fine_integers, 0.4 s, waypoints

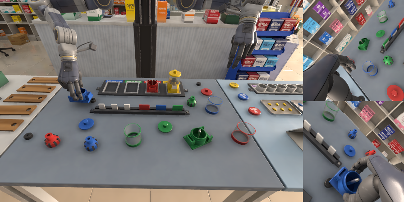R 474 -275 64, -1 0 -100, 98 19 -1, 50, tips 15 14 124, 24 80 125, 6 80 125, -10 42 56, -22 41 51. L 426 373 204, 0 0 -100, -94 35 0, 66, tips 15 -6 124, 24 -87 125, 6 -88 125, -10 -40 66, -22 -39 60. Base. Camera 982 36 445, -77 1 -64, 0 100 2
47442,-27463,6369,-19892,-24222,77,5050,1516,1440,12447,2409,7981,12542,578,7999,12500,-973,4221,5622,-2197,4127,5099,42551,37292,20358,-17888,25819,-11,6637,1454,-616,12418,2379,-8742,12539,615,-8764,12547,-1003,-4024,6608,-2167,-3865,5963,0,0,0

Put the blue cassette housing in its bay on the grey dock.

43367,-23804,6952,-25680,-17954,-6,3586,1616,3623,12036,2278,6829,12416,580,6833,12219,-986,4203,5599,-2165,4131,5089,42562,37288,20316,-17887,25822,-15,6649,1458,-602,12417,2381,-8723,12539,614,-8746,12545,-1010,-4026,6584,-2118,-3913,5933,-24,9,-2
